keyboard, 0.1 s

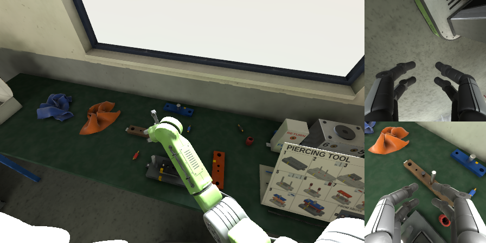R -125 641 474, -32 77 56, 87 0 50, 27, tips 19 -21 147, 18 21 146, -18 21 146, -18 -22 147. L -364 1069 -129, 1 95 -31, 78 -20 -60, 39, tips 18 28 147, 18 -28 146, -18 -28 146, -18 28 147. Base. Head 0 50. Camera 1643, 0 77 64, 100 0 0

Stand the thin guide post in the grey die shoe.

R> f8 w15
